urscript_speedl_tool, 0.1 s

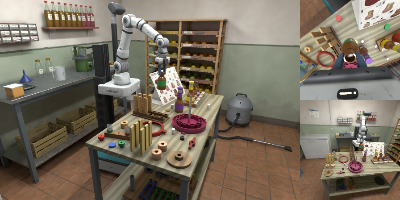R 92 334 1454, -1 100 0, 78 1 62, 37. Base. Camera 647, 0 35 93, 100 0 0

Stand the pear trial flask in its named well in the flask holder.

speedl(in_tool([0.052, 0.229, 0.017, -0.02, -0.02, 0.68]), a=5)
rq_move(187)
set_base([0.000, 0.000, 0.00])
